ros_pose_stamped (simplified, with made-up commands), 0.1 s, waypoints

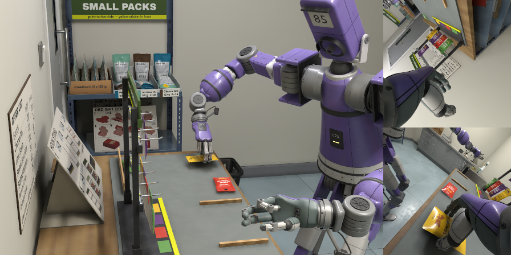R 237 -457 46, 3 0 -100, 49 87 1, 63, tips 15 6 125, 24 84 125, 6 85 125, -10 41 60. L 766 267 252, 99 -11 11, 10 99 11, 40, tips 15 -19 125, 24 -74 125, 7 -74 125, -10 -40 66. Base. Camera 1473 853 757, -63 -71 -31, -75 66 2
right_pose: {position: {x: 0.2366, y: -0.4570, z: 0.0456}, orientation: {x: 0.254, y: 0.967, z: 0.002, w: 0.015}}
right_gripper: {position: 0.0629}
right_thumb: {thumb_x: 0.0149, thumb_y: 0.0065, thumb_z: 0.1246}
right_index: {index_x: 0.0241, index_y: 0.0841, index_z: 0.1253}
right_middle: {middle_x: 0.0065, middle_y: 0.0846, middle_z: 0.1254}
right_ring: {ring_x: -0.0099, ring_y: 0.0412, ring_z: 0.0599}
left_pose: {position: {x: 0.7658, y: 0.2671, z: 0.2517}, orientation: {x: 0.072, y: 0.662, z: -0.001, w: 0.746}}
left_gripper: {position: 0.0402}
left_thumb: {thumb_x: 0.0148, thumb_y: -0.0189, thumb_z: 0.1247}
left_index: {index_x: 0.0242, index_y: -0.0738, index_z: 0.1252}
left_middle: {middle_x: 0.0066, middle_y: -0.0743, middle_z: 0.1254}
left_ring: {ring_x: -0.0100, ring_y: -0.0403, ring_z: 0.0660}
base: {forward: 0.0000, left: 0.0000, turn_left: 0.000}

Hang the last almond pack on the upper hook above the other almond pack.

right_pose: {position: {x: 0.2515, y: -0.4460, z: 0.0786}, orientation: {x: 0.254, y: 0.967, z: 0.004, w: 0.010}}
right_gripper: {position: 0.0475}
right_thumb: {thumb_x: 0.0150, thumb_y: 0.0098, thumb_z: 0.1241}
right_index: {index_x: 0.0241, index_y: 0.0822, index_z: 0.1253}
right_middle: {middle_x: 0.0064, middle_y: 0.0836, middle_z: 0.1254}
right_ring: {ring_x: -0.0099, ring_y: 0.0412, ring_z: 0.0628}
left_pose: {position: {x: 0.7659, y: 0.2670, z: 0.2517}, orientation: {x: 0.076, y: 0.665, z: -0.002, w: 0.743}}
left_gripper: {position: 0.0403}
left_thumb: {thumb_x: 0.0141, thumb_y: -0.0192, thumb_z: 0.1244}
left_middle: {middle_x: 0.0067, middle_y: -0.0745, middle_z: 0.1254}
left_ring: {ring_x: -0.0100, ring_y: -0.0403, ring_z: 0.0661}
base: {forward: 0.0001, left: 0.0000, turn_left: 0.000}
